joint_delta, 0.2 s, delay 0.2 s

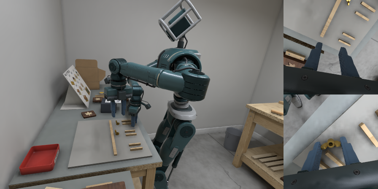R joints 66 -14 -98 84 -113 86 -65, 285 165 28, 0 1 -100, 25 97 1, 39. L joints 80 84 -76 118 -89 95 -26, 355 384 196, -3 1 -100, -87 -50 2, 36. Torso joints 473. Base. Camera 274 998 498, -3 -95 -32, -100 0 7

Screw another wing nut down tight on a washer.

R508500507507507508504490 B500500500
